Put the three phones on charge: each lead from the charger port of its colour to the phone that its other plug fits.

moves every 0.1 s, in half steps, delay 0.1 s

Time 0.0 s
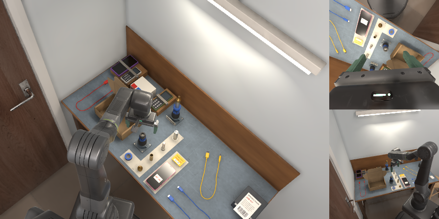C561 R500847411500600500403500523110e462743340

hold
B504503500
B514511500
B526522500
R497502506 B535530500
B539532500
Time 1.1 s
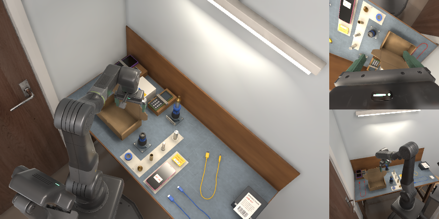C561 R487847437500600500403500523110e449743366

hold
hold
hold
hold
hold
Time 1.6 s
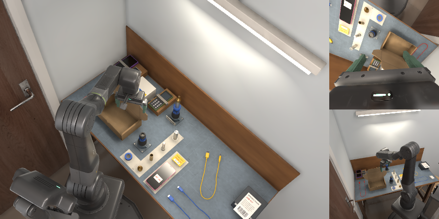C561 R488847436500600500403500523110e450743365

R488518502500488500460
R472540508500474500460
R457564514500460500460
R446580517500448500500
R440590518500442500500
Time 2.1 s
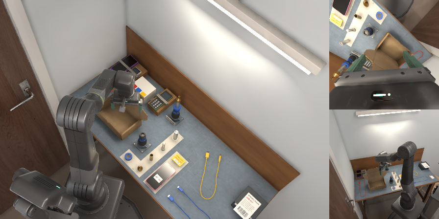C561 R479860439500600499400500494110e450744373

R438592519503440501500
R438592519503440501500
R438590519501442502460
R441580518501448502460
R448566514500456500466
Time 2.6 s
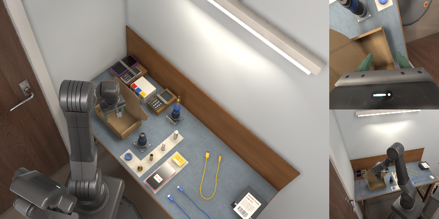C561 R463885445500600500418500443070e446751394

R462546509500468500500
R474528507503480501500
R488512502503490501500
R496502500
hold
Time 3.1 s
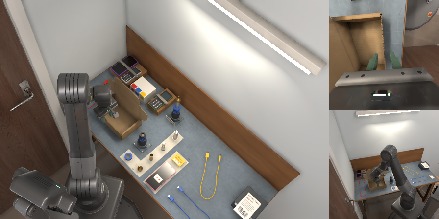C561 R456892447500600500429500430036e442754401

hold
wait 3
R503498496
hold
hold
hold
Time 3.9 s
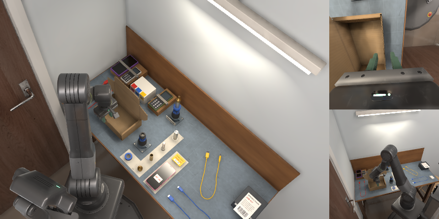C561 R457892446500600500429500430036e443754400

R501518497500500500497
R502538499498502501500
R502552499
R502556499
R503546496
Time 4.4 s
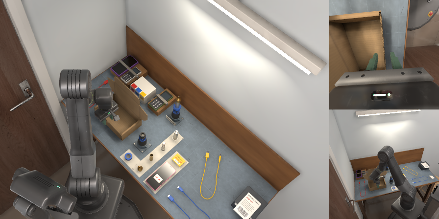C561 R457902447500600499428499430036e443760410

R501532497
R501514497
R501504497502500499497
hold
R499498498500500500497
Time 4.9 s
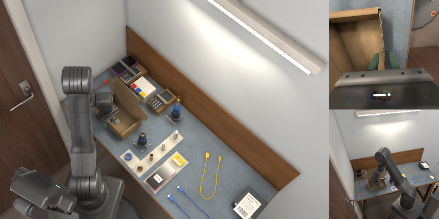C561 R457907446500600500428500430030e442763414

hold
R500498500500500500497
hold
R501500497500500500497
hold
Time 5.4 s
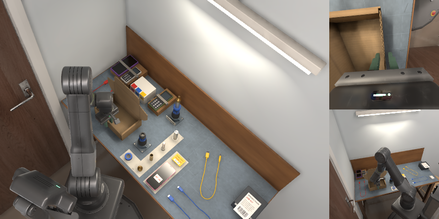C561 R457907446500600500428500430021e442763414

R499498498500500500497
R499498498
R501498497500500500497
hold
R499498498500500500497
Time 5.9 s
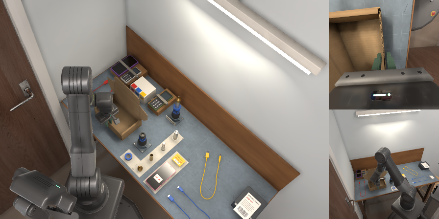C561 R457907446500600500428500430015e442763414

hold
R500500500500500500497
hold
R501500497500500500497
R501498497
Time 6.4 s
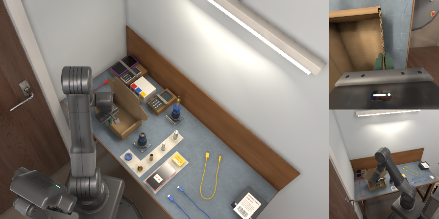C561 R457907446500600499428500430003e442763414

hold
hold
R488498486
R475498475
R465498464
R460498458
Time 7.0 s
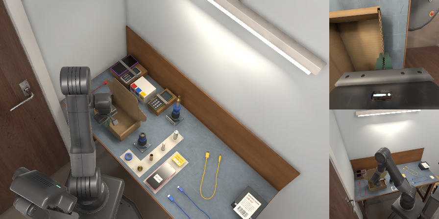C561 R454907443500600499428500430003e439762412

R456498455
R456498455
R460498458
R463498461
R471498470
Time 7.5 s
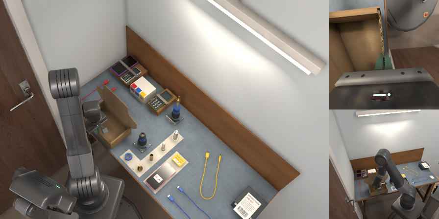C561 R442907432500600499428500430003e430759407

R480498479
R490498490
hold
hold
hold
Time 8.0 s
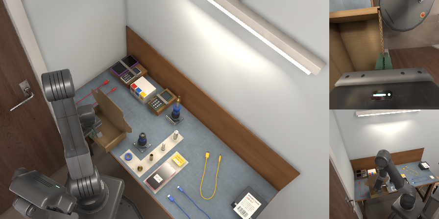C561 R438907428500600499428499430003e428759406

hold
R502500499502500499521
hold
hold
hold
hold
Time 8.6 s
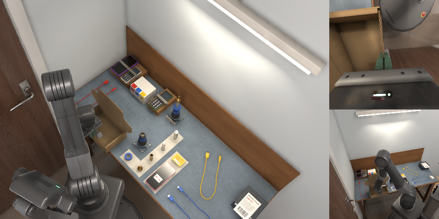C561 R439907428500600500428500430018e428759406

hold
R499484498500504500500
R499458498500508500500
R493442517501518502512
R479440550501532502500
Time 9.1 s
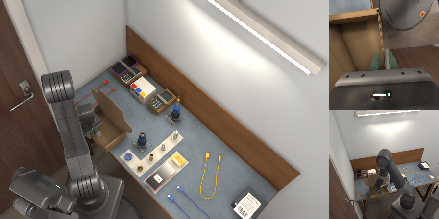C561 R438901428500600500425500434024e430754398

R464454582500544500500
R453474604499548498500
R450488615500550500500
R451492617500550500500
R454492615500552500500
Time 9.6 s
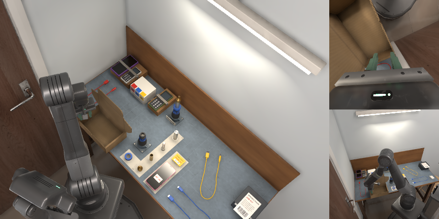C561 R427892454500600500404500471036e427758404

R460492616503552501500
R488494615503552501500
R532496607503554501500
R570498599500554500500
R589500586500552500500
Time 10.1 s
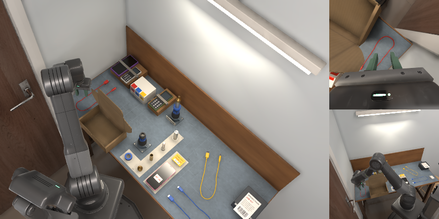C561 R426891485501600500402501520036e428769420

R600508574502552499500
R610520557502552499500
R603536540502548499500
R584552526502540499500
R555556514502530499500
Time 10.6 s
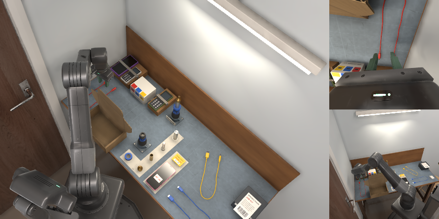C561 R453897502501600499422501563036e441780433

R525548505502518499500
R506530499502508499500
R500514496
hold
hold
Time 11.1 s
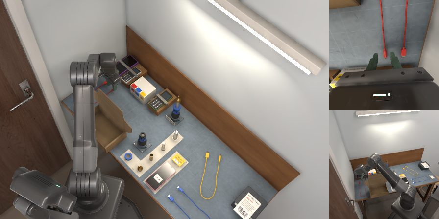C561 R458907503501600500430501572036e443785436

hold
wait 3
R506520506501502502488
R509542513
R509548509
R504536503501500502500
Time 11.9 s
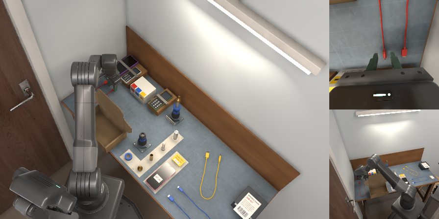C561 R459913505500600500431500572036e444790440

R500518500
hold
hold
R501498497500500500476
hold
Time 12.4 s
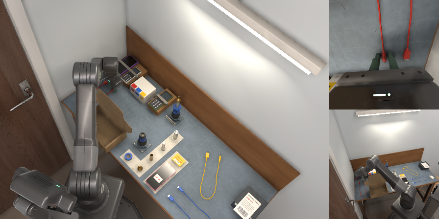C561 R459916505500600500431499572014e444792441

hold
hold
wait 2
R505472493
R513442486
R531418470
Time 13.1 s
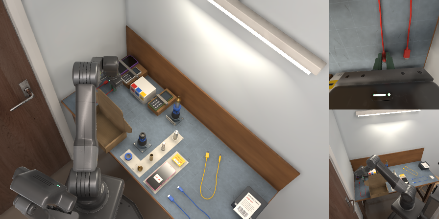C561 R461910504500600500431499572011e445787438

R552414452
R575440433
R591474420
R597494414
R596496413499498498500
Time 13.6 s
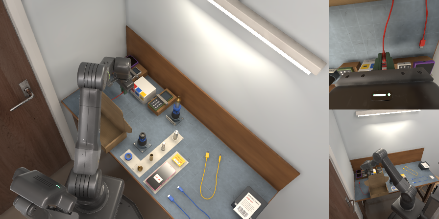C561 R481898486499600501431499572011e456773425

R598498412
R595500414
R582512425
R566524440
R540532470
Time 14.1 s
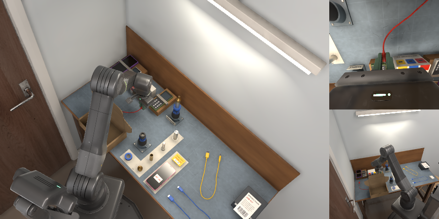C561 R504901465500600500430499572011e470770418

R517532493
R501522502
R498506501
hold
hold
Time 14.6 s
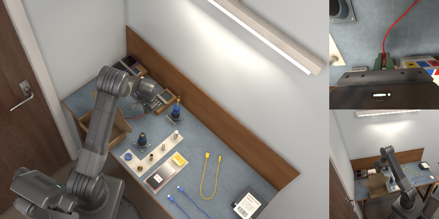C561 R506905464500600500430500572011e472772420

hold
hold
hold
hold
hold
